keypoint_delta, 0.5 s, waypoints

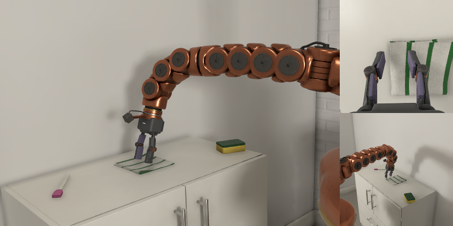R -105 397 1258, -24 95 -17, -66 -4 75, 43. Camera 449, -1 20 98, 100 5 0

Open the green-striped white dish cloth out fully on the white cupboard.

R511498484449482485499498502
